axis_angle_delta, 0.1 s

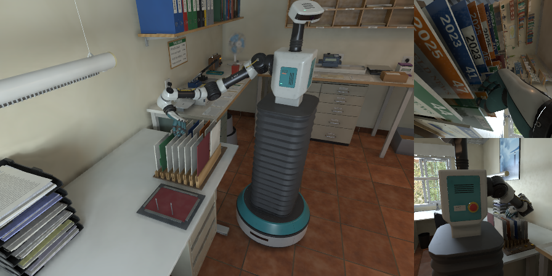R 494 -468 217, 54 20 -81, -25 97 7, 13, tips 15 33 124, 21 61 126, 4 60 125, -12 62 122, -28 64 109. Base. Camera 1350 291 864, -72 -47 -51, -53 85 -4

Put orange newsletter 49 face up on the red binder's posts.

position: 0.0 0.0 -0.3; rotation: -0.93 0.37 -0.03 0.2; gripper: 1.3; thumb: 0.0 0.0 0.0; index: 0.0 0.0 0.0; middle: 0.0 0.1 0.0; little: 0.0 0.0 0.0
base: 0.0 0.0 0.0
